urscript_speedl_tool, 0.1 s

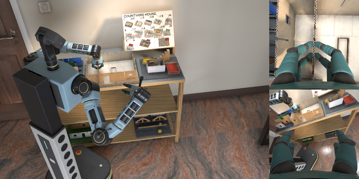R -43 1036 1206, -20 54 82, 95 32 3, 112, tips 19 -66 131, 19 66 131, -19 66 131, -19 -66 131. L -341 1210 1715, -10 90 43, 99 4 15, 2, tips 19 10 130, 19 -9 131, -19 -9 131, -19 9 131. Base. Camera 1307, -3 65 76, 100 4 0

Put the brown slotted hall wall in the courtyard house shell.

speedl(in_tool([0.000, 0.000, 0.000, 0.00, 0.00, 0.00]), a=5) # right
rq_move(0) # right
set_thumb([0.000, 0.000, 0.000]) # right
set_index([0.000, 0.000, 0.000]) # right
set_middle([0.000, 0.000, 0.000]) # right
set_ring([0.000, 0.000, 0.000]) # right
speedl(in_tool([0.033, 0.000, -0.071, 0.00, 0.00, 0.00]), a=5) # left
rq_move(186) # left
set_thumb([0.000, 0.149, 0.001]) # left
set_index([0.000, -0.143, -0.008]) # left
set_middle([0.000, -0.142, -0.008]) # left
set_ring([0.000, 0.141, -0.009]) # left
set_base([0.000, 0.000, 0.00])
